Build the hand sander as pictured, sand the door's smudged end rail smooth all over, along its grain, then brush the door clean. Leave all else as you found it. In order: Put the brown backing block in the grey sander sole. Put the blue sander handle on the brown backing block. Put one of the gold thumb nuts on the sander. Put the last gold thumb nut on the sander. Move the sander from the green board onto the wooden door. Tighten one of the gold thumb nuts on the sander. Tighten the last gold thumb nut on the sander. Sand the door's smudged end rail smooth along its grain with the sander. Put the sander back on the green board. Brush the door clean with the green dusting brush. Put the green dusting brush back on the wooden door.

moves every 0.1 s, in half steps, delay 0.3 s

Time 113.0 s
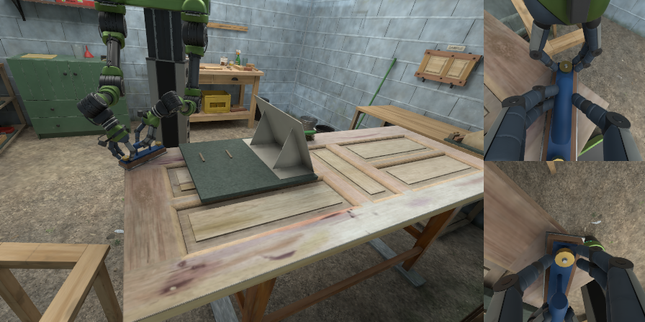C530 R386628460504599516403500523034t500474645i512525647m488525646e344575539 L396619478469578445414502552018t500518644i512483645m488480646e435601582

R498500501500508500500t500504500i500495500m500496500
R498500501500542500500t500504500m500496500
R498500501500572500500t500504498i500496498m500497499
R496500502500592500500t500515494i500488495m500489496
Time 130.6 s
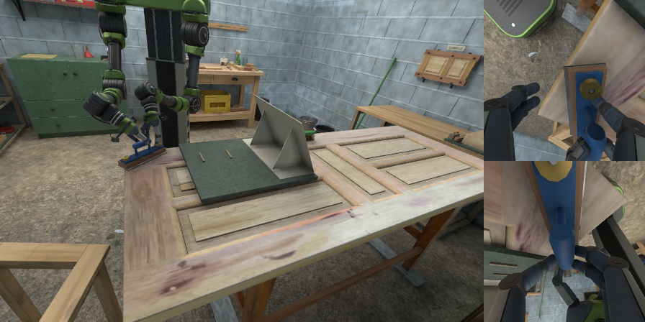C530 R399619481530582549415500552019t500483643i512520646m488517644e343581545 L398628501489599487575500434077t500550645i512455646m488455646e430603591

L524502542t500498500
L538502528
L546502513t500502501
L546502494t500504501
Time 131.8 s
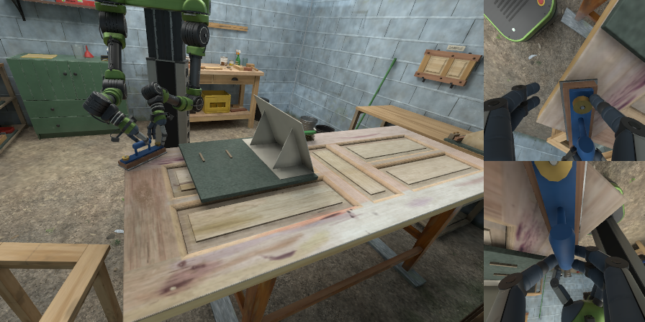C530 R399619481530582549415500552019t500483643i512520646m488517644e343581545 L405628505489599487575500434076t500548646i512455646m488455647e433603596

hold
hold
L503500507
L503500512
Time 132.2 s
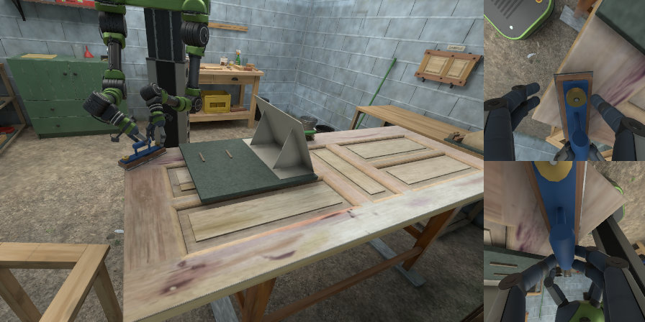C530 R399619481530582549415500552019t500483643i512520646m488517644e343581545 L405628501489598487575500434075t500547646i512455646m488455647e432603593

L491500504
L475500494
L462500489
L455502495
L457502507
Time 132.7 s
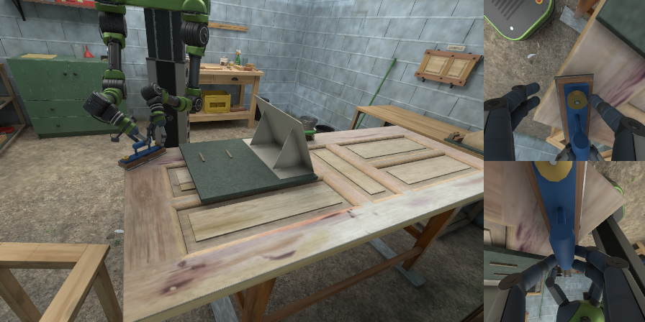C530 R399619481530582549415500552019t500483643i512520646m488517644e343581545 L405628503489598487575500434074t500547646i512455646m488455646e433603594

L461500521t500498500
L474500534
L487500544t500495499
L509502547t500494499
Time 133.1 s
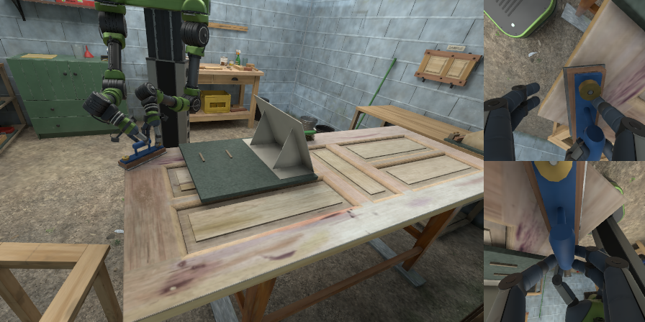C530 R399619481530581549415500552019t500483643i512520646m488517644e343581545 L398628501489598487575499434077t500549646i512455646m488455646e430603591

L527502543
L541502529
L544502513
L544502495t500504501
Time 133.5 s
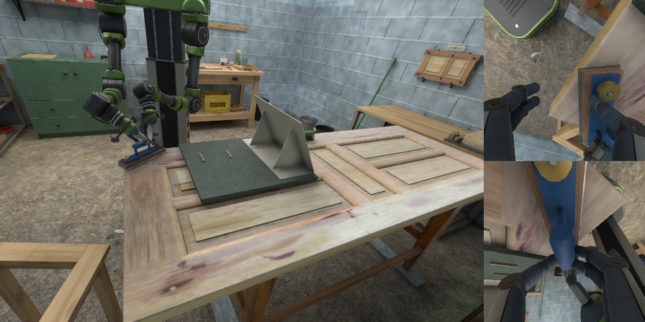C530 R398619481530581549415500552019t500483643i512520646m488517644e343581545 L394628507489598487574499433071t500544645i512455646m488455647e431603595

L541502478t500506501
L529500464t500508501
L513500454t500509501
L493500452t500509500
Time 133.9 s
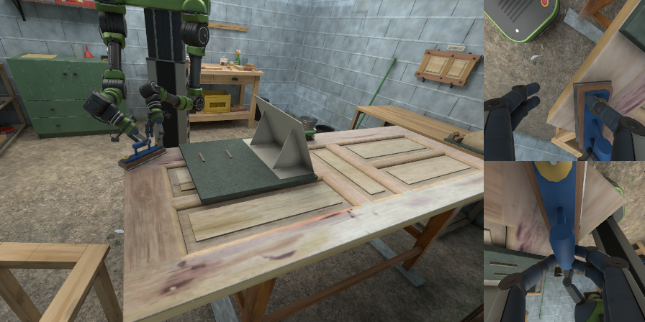C530 R399619481530582549415500552019t500483643i512520646m488517644e343581545 L401628511489598487575500433067t500539645i512455646m488455647e435604599

L478500458t500505500
L465500472
L459500488t500498500
L459500506t500496500
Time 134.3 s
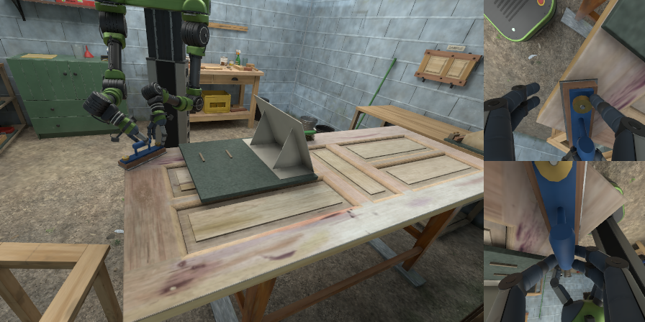C530 R399619481530582549415500552019t500483643i512520646m488517644e343581545 L405628505489599487575500434076t500549646i512455646m488455647e433603596

L464500522
L476502534t500496500
L489502543t500495500
L509502547t500494500
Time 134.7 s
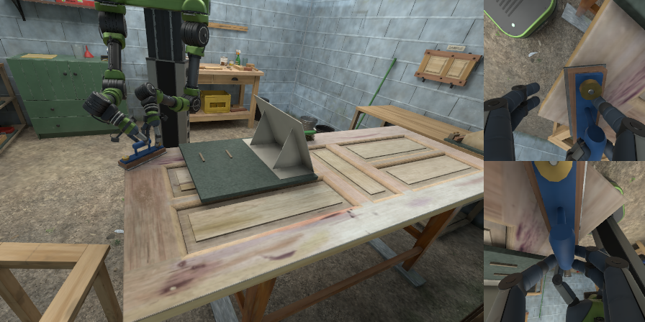C530 R399619481530582549415500552019t500483643i512520646m488517644e343581545 L398628501489599487575500434077t500550646i512455646m488455647e430603591

L525502543t500496500
L541502529
L546502513t500502500
L546502494
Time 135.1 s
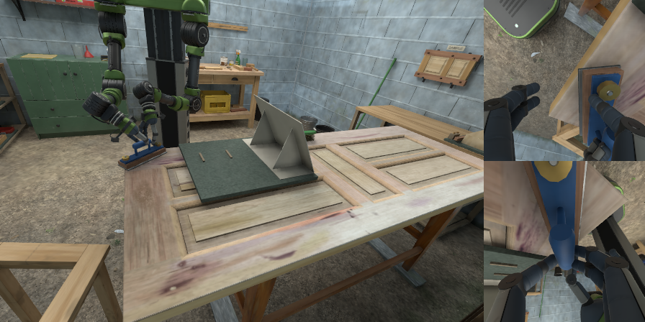C530 R398619481530581549415500552019t500483643i512520646m488517644e343581545 L394628507489598486574499433071t500544645i512455646m488455647e431603595

L539502479t500505500
L528500465t500508500
L514500456t500509500
L505498454t500509500
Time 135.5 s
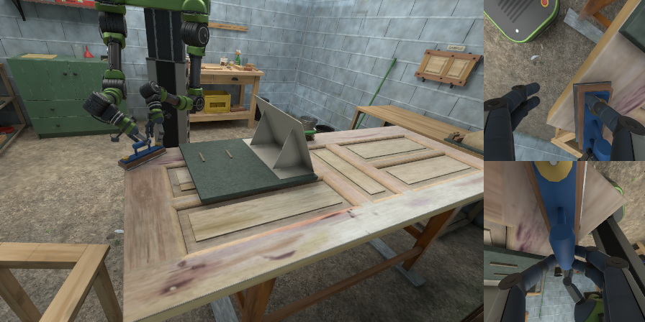C530 R399619481530582549415500552019t500483643i512520646m488517644e343581545 L401628511489598487575500433067t500540645i512455646m488455647e435604600

L500500458t500505500
L501500473
Lt500498500
Lt500497500
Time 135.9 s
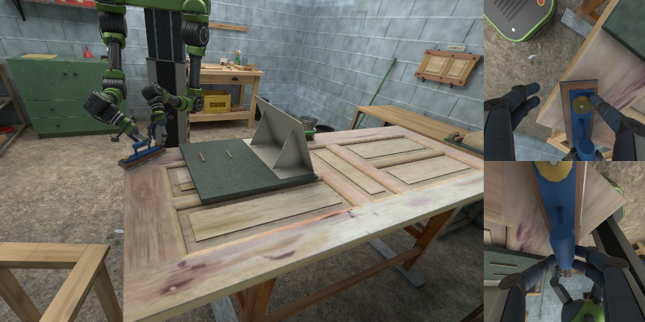C530 R399619481530582549415500552019t500483643i512520646m488517644e343581545 L405628505489599487575500434076t500548645i512455646m488455647e433603596

hold
Lt500498500
L501500502
L502500508
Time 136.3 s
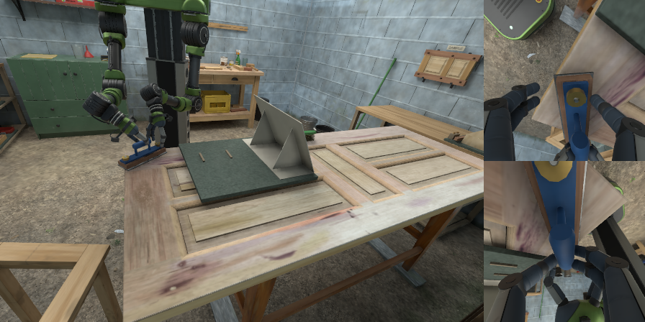C530 R399619481530582549415500552019t500483643i512520646m488517644e343581545 L405628501489598487575500434075t500547645i512455646m488455647e432603594

L501500511
L490500502
L474500492
L462500489
L455502495
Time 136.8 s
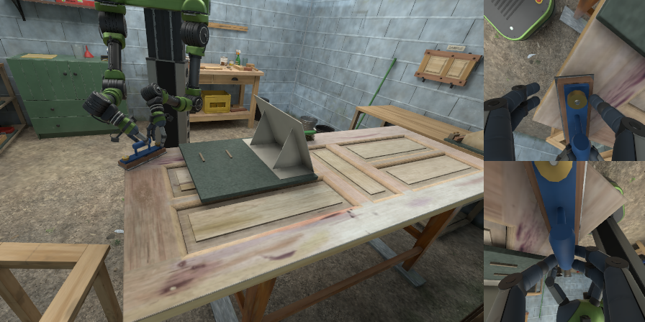C530 R399619481530582549415500552019t500483643i512520646m488517644e343581545 L405628503489598487575500434074t500546645i512455646m488455647e433603595

L458502509
L462500522
L474500534t500496500
L489502543t500494500
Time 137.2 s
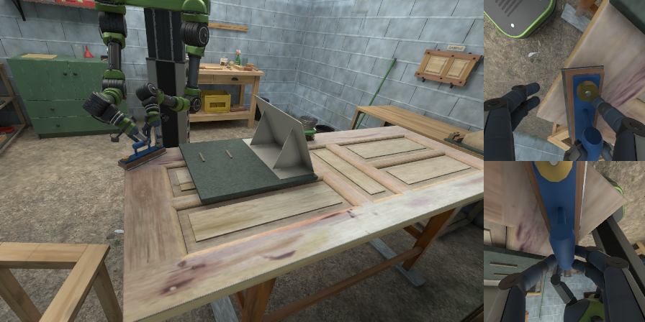C530 R399619481530582549415500552019t500483643i512520646m488517644e343581545 L399628501489598487575499434076t500549645i512455646m488455647e431603592

L509502547t500494500
L528502544t500496500
L539504530
L544502513t500502501
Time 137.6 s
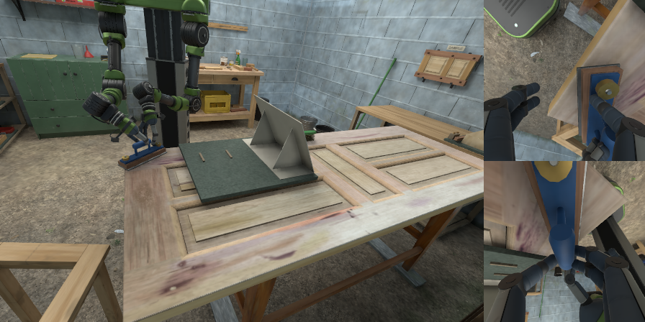C530 R398619481530581549415500552019t500483643i512520646m488517644e343581545 L394628506488598486574499433073t500545645i512455646m488455646e431603593

L543502493t500503501
L539500479t500505500
L528500465t500508500
L514500456t500509500
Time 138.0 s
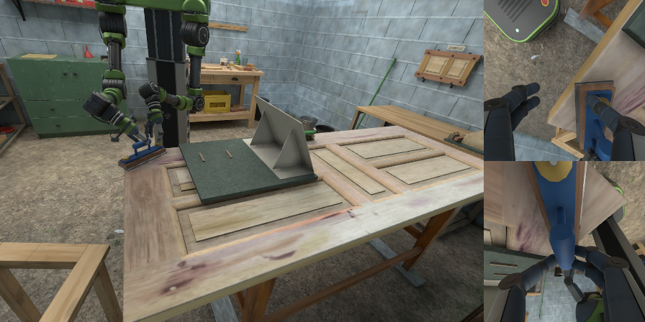C530 R399619481530582549415500552019t500483643i512520646m488517644e343581545 L400628511489598487575500433067t500540645i512455646m488455646e434604599

L505500454t500508500
L501500460t500505500
L500500476t500501500
Lt500498500
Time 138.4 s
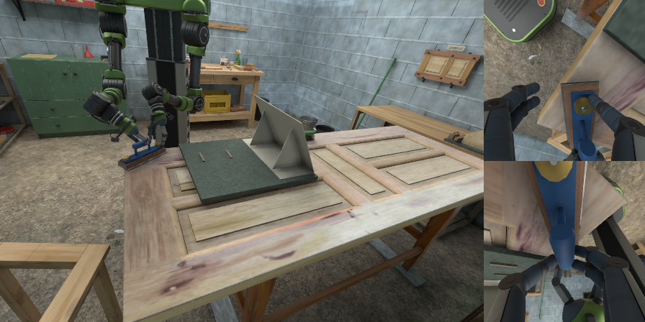C530 R399619481530582549415500552019t500483643i512520646m488517644e343581545 L405629506489599487575500434074t500547646i512455646m488455647e434604598

Lt500497500
hold
hold
L504500494500498500500t500496500i500504500m500504500
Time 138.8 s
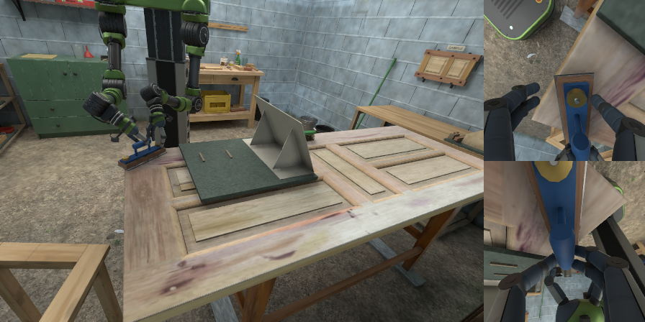C530 R398619481530582549415500552019t500483643i512520646m488517644e343581545 L405628502489598487575500434075t500548646i512455646m488455647e432603594

L509498491500494500500t500488500i500512500m500512500
L514498487500492500500i500512500m500512500
L514498487500492500500t500488500i500512500m500512500
L514498487500492500500t500488500i500512500m500511500
L512498488500492500500t500492498i500506499m500506499
L509498491500492500500t500497500i500502500m500502500
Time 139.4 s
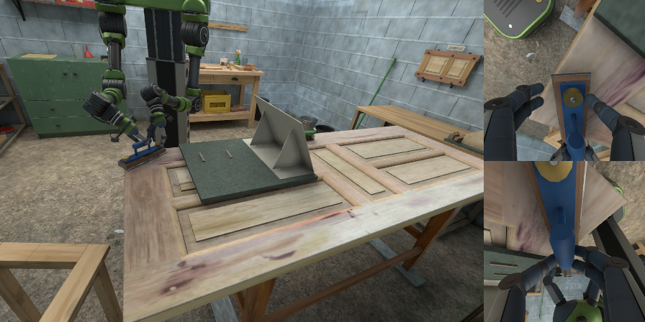C530 R398619481530582549415500552019t500483643i512520646m488517644e343581545 L406628500489598487577500436057t500538646i512463647m488464647e432603593

L505498496500492500500t500494498i500504499m500504499
L502500499500490500500t500485496i500511498m500511498
L500500500500490500500t500494500i500507500m500507500
L500500500500490500500t500499501i500501501m500501501
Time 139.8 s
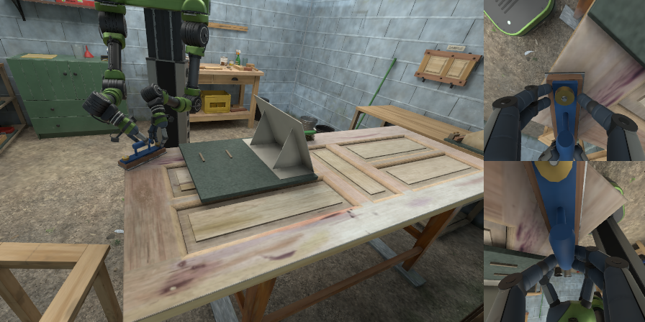C530 R398619481530582549415500552019t500483643i512520646m488517644e343581545 L408628498490598486580500439038t500528645i512473646m488472646e432603591

L500500500500490500500t500495499i500504499m500504499
L500500500500496500500t500480492i500516495m500516495
L500500500500510500500t500472486i500523491m500523491
L500500500502550499500t500475488
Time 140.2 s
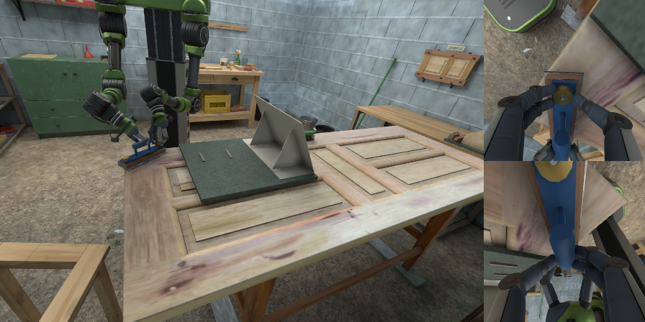C530 R398619481530582549415500552019t500483643i512520646m488517644e343581545 L409628498490598485583500444025t500521644i512479646m488479646e431603590

L499500498502590499500
L499502498500618500500
L499500498498622501500
L499500498498592501500
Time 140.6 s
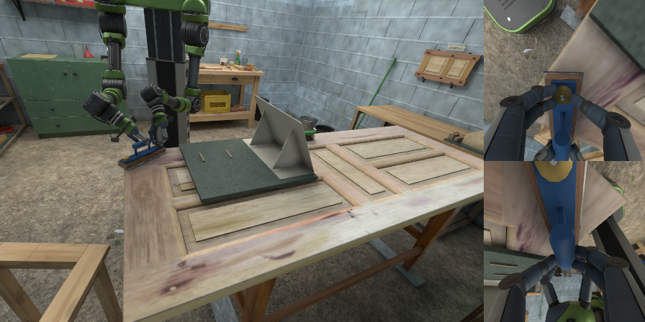C530 R398619481530582549415500552019t500483643i512520646m488517644e343581545 L409628498489598486579500439018t500517643i512482645m488482645e432603591

L500500500498554501500t500481492i500515495m500514495
L500500500498520501500t500494498i500505499m500505499
L500500500500500500500t500501500i500499500m500499500
L501500502500490500500t500502500i500498500m500498500
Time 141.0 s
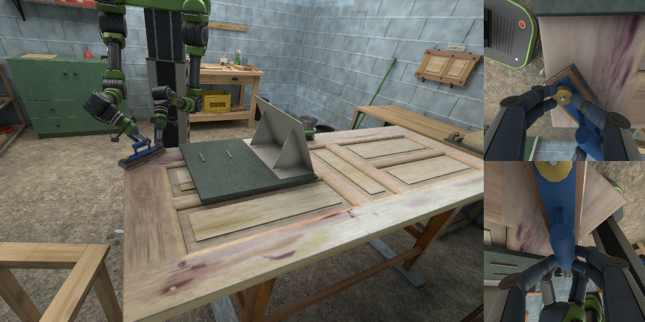C530 R398619481530582549415500552019t500483643i512520646m488517644e343581545 L409628498483599496525500403017t500517643i512482645m488482645e434603595

L500502500500486500500t500502500i500498500m500498500
hold
L500500500
Li500499499
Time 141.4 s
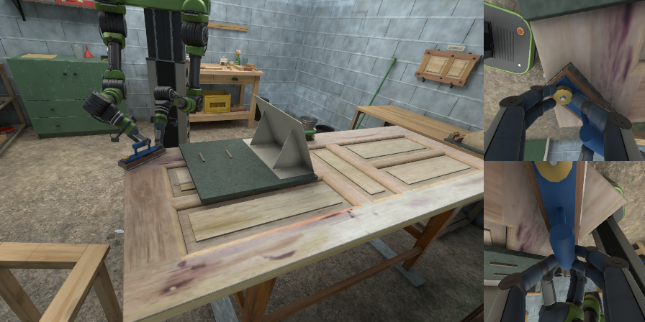C530 R398619481530582549415500552019t500483643i512520646m488517644e343581545 L409628498483599497519500402022t500519643i512480646m488480646e434603595

Lm500499499
hold
L500500500500492500500
L499502503500458500500
L499502503500418500500
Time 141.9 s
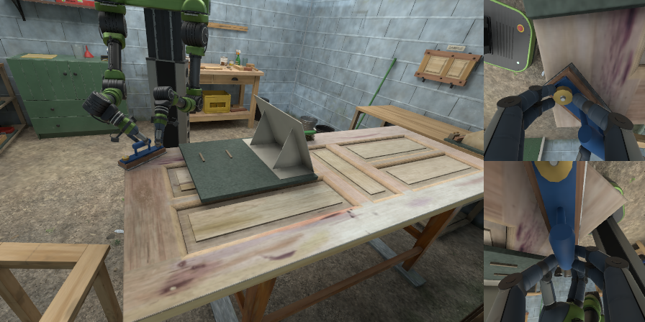C530 R398619481530582549415500552019t500483643i512520646m488517644e343581545 L409628498483598496523500403024t500520643i512479645m488479645e434603595

L497502504500390500500
L499500503499386498500t500504502i500500502m500500502
L498498501499414498500i500501502m500501502
L500498500499450498500
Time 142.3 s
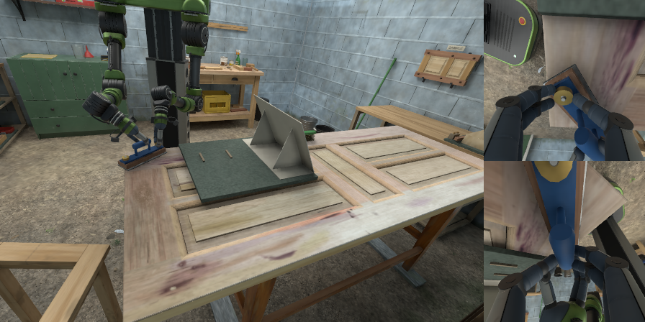C530 R398619481530582549415500552019t500483643i512520646m488517644e343581545 L409628498484598493543500410025t500521644i512478645m488478645e434603595

L499500498500482500500i500504501m500504501
L500502500500508500500i500505500m500505500
L499502498500550500500t500499500i500501500m500501500
L501502497502590499500t500492498i500505498m500505498
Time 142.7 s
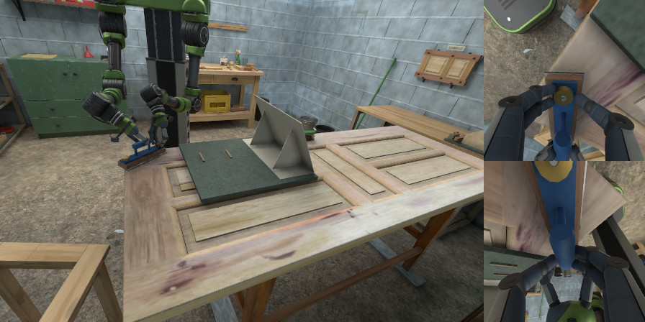C530 R398619481530582549415500552019t500483643i512520646m488517644e343581545 L409628498491598485583499445029t500524645i512479647m488479646e431603590

L503502496502618499500t500482493i500513495m500512495
L503500496500622500500t500473487i500520491m500520491
L501498497496592502500t500474487i500521491m500520491
L501498497496554502500t500481492i500515494m500516494
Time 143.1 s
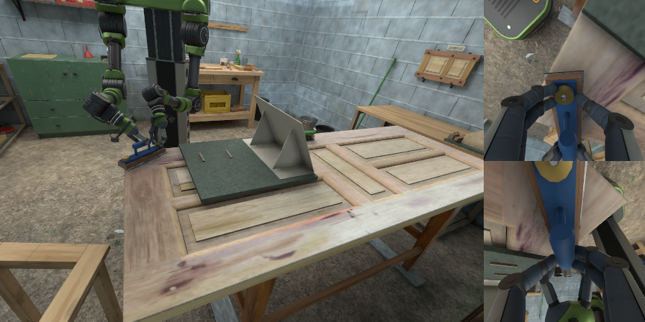C530 R398619481530582549415500552019t500483643i512520646m488517644e343581545 L408628498488599489569500428025t500523645i512481646m488481647e432603592

L499498498496520502500t500494499i500505499m500505499
L499498498498500501500t500502500i500499500m500499500
L500498500498490501500t500503500i500497500m500498500
L500498500500486500500t500504500i500496500m500497500
